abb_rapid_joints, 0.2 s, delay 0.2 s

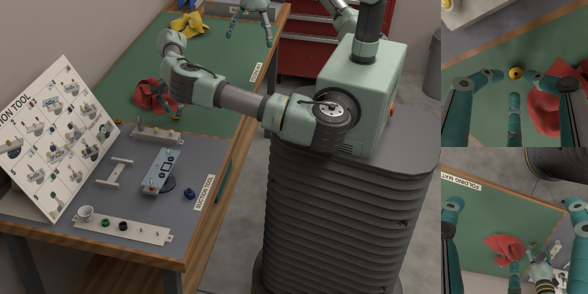R joints 112 41 -77 109 -118 141 110, 410 -193 1058, 0 0 -100, 0 100 0, 142, tips 0 -82 147, 71 41 147, -71 41 147. L joints 96 8 -100 65 -112 101 43, 588 26 847, 0 0 -100, 95 31 0, 35, tips 0 25 147, 22 -13 147, -22 -13 146. Torso joints 249. Base. Camera -159 1190 1784, 35 -70 -63, -90 -45 0
T_ROB_R: MoveAbsJ [112.3,40.9,-77.1,109.2,-118.2,140.6,110.4], vmax, fine, tool0;
T_ROB_R: g_MoveTo 142.1;
T_ROB_R: Set_thumb [0.0,-81.8,146.7];
T_ROB_R: Set_index [70.7,40.8,146.7];
T_ROB_R: Set_middle [-70.7,40.8,146.7];
T_ROB_L: MoveAbsJ [96.4,8.2,-100.5,65.5,-111.7,101.4,43.0], vmax, fine, tool0;
T_ROB_L: g_MoveTo 34.9;
T_ROB_L: Set_thumb [0.0,25.3,146.7];
T_ROB_L: Set_index [22.0,-13.0,146.6];
T_ROB_L: Set_middle [-22.0,-12.7,146.4];
Set_torso [249.1];
Set_base [0.0,0.0,0.0];

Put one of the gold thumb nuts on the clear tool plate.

T_ROB_L: MoveAbsJ [96.0,8.2,-100.5,65.4,-112.0,100.7,43.4], vmax, fine, tool0;
T_ROB_L: g_MoveTo 35.1;
T_ROB_L: Set_index [22.3,-13.2,146.8];
T_ROB_L: Set_middle [-21.6,-13.0,146.5];
Set_base [0.1,0.0,0.0];
